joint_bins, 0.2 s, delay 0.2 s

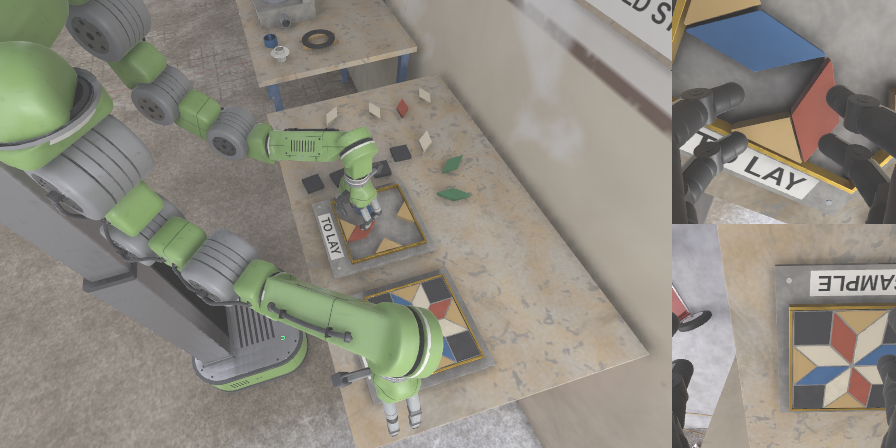R joints 45 -6 83 35 121 147 -14, 401 -518 191, 0 0 -100, 0 100 0, 126, tips 18 -74 147, 18 74 147, -18 74 147, -18 -74 147. L joints -34 12 38 52 135 127 -72, 489 -85 63, 0 0 -100, 49 -87 0, 51, tips 18 34 147, 18 -33 147, -18 -33 146, -18 33 147. Torso joints 796. Base. Camera 323 -617 867, 11 54 -83, 96 -28 -6

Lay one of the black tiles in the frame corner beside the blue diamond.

128 129 127 128 128 128 128 255 128 128 128 128 128 128 128 128 128 128 128 128 146 111 137 140 124 136 127 119 128 128 128 128 128 128 128 128 128 128 128 128 128 128 128 128
